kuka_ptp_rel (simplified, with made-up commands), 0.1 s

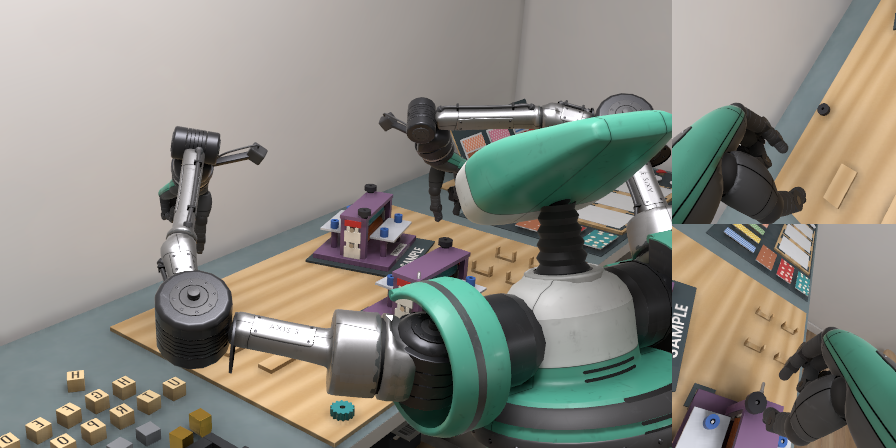R joints 150 20 -117 86 102 -110 128, 558 -139 1005, 0 0 -100, 22 -98 0, 20, tips 15 22 124, 15 71 125, 6 43 73, -10 39 64, -22 40 56. L joints 119 63 -77 88 84 -79 17, 627 333 1005, -1 0 -100, -99 14 1, 25, tips 15 -19 124, 15 -75 126, 7 -44 74, -10 -40 66, -22 -39 60. Torso joints 123. Base. Camera -663 769 1566, 82 -45 -37, -47 -88 2

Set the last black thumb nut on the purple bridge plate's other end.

R: PTP_REL {A1 0.43, A2 1.23, A3 0.65, A4 1.60, A5 -1.48, A6 1.34, A7 -3.28}
R: GRIP(19.6)
R: SET_ring({ring_x 0.1, ring_y 0.9, ring_z 1.3})
R: SET_little({little_x 0.0, little_y -0.1, little_z 0.9})
L: PTP_REL {A1 -1.51, A2 -2.59, A3 -0.44, A4 -2.69, A5 -0.99, A6 2.02, A7 -0.87}
